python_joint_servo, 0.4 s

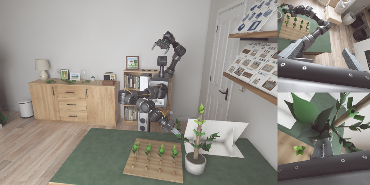R joints 84 135 -88 114 -34 18 -150, 251 -692 1021, 80 -2 -60, 44 -65 62, 5. L joints 154 -6 -38 77 -59 44 158, 29 -176 1532, -32 -74 -59, -93 13 35, 110. Torso joints 692. Base. Camera 210 -1751 1627, -21 93 -29, 97 23 1
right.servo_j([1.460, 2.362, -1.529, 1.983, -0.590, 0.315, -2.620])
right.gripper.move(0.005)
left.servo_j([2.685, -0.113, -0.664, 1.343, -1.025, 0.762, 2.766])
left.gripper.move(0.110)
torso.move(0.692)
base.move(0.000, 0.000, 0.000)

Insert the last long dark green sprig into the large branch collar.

right.servo_j([1.390, 2.199, -1.411, 2.162, -0.640, -0.028, -2.573])
right.gripper.move(0.000)
left.servo_j([2.683, -0.114, -0.661, 1.351, -1.024, 0.755, 2.771])
torso.move(0.694)
